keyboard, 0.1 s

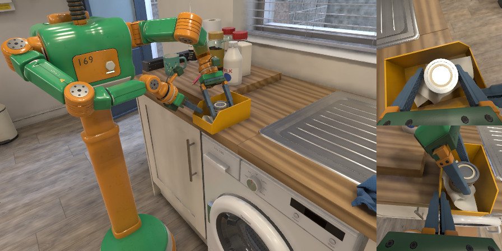R 7 412 827, 62 65 44, 57 0 -82, 2. L 93 411 809, 26 79 -55, -90 0 -43, 69. Camera 457, -3 50 87, 100 7 0

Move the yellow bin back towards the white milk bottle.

R> x2 L> r18 w3
